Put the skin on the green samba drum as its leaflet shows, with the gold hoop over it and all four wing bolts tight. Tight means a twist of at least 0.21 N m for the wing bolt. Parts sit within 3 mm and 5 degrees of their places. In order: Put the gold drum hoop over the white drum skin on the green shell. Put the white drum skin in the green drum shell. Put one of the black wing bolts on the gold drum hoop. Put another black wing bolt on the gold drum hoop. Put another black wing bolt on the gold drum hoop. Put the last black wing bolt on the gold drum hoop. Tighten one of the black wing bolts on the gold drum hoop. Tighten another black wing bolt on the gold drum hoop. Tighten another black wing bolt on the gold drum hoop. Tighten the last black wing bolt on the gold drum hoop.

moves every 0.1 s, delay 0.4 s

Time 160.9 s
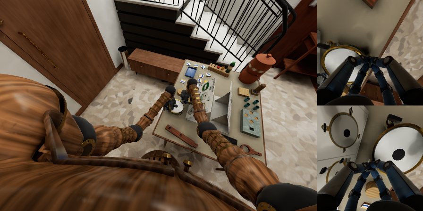C560 R568735399500600500438500578008t500487680i517498680m500514680r483502680e569652295 L523735380500600500424500435008t500513680i517498680m500486680r482501680e460669297

R500498499500547500500r518497490 L500498499500548500500i482504490r515496492
R500498499500547500500t500511494i484504492r517496491 L500498499500548500500
R500498499500547500500i484504491 L500498499500547500500e494497509
R500498499500547499500r517495490 L499498499501547500500
R500498499500547499500 L499498499501548500500
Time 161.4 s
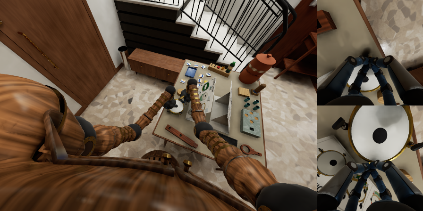C560 R568735399499600500522500597005t500488678i513497678m500512678r486503678e565652294 L523735380500600500402500520005t500512677i514497678m500487678r486502678e458668298

R501498499500547500500 L500498498500548500500i482506490r514494492
R501498499501548500500t500512493i485506491r517495490 L499498499500549500500
R501498499500549499500 L499498499500550500500
R500498499500549499500 L499498498500549500500
R501498499501536500500 L499498499500536500500
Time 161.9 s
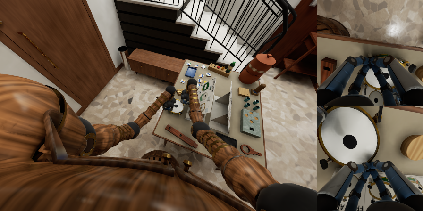C560 R568735399500600500591500542005t500488678i513497678m499512678r486503679e560652295 L523735380500600500457500590005t500512677i514497679m500487678r486502678e455668300

R501498499501516500500m502484490r517494490 L499499499500516500500i483506489r514493491
hold
hold
R500499499500500500500 L500499499500500500500
Li483507490r514492492
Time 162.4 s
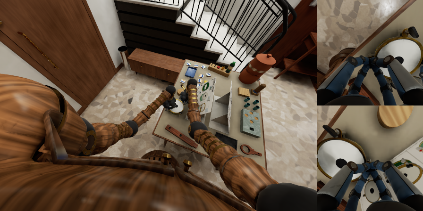C560 R568735398499600500594501465005t500488678i513497678m499512678r486503679e556652295 L523735380500600500535500594006t500513678i513498679m500488677r486502678e453667303

Ri485507492r517493490
hold
hold
L500499499
Li482508489r514491492
Ri486507491r517492490
